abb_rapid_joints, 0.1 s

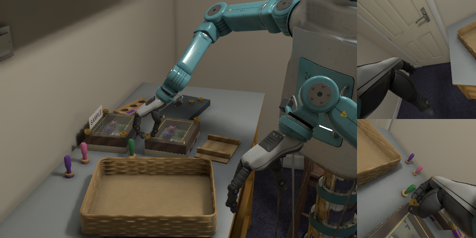R joints 56 77 -88 102 27 -43 83, 436 -465 864, 0 0 -100, 92 -39 0, 19, tips 15 32 124, 24 65 125, 6 66 125. L joints 44 43 -32 123 37 -98 45, 478 233 1056, 0 0 -100, -100 0 0, 96, tips 15 12 123, 21 -106 124, 4 -106 125. Torso joints 376. Base. Camera 917 809 1547, -39 -82 -42, -90 43 -1
T_ROB_R: MoveAbsJ [55.9,77.3,-88.1,102.3,27.1,-43.0,83.0], vmax, fine, tool0;
T_ROB_R: g_MoveTo 18.5;
T_ROB_R: Set_thumb [15.1,31.9,123.9];
T_ROB_R: Set_index [23.8,65.1,125.3];
T_ROB_R: Set_middle [5.9,65.7,125.4];
T_ROB_L: MoveAbsJ [44.4,42.6,-32.3,123.3,37.2,-97.9,45.0], vmax, fine, tool0;
T_ROB_L: g_MoveTo 96.0;
T_ROB_L: Set_thumb [15.2,12.0,123.1];
T_ROB_L: Set_index [21.2,-105.7,124.2];
T_ROB_L: Set_middle [4.1,-106.2,125.3];
Set_torso [375.5];
Set_base [0.0,0.0,0.0];

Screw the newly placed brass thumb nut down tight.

T_ROB_R: MoveAbsJ [58.2,70.9,-88.2,102.4,28.5,-65.1,105.0], vmax, fine, tool0;
T_ROB_R: g_MoveTo 1.9;
T_ROB_R: Set_thumb [17.1,50.3,117.0];
T_ROB_R: Set_index [21.9,54.3,122.3];
T_ROB_R: Set_middle [5.9,56.1,121.5];
T_ROB_L: MoveAbsJ [44.5,42.6,-32.3,123.2,37.3,-97.9,45.0], vmax, fine, tool0;
Set_base [-0.2,0.0,0.0];
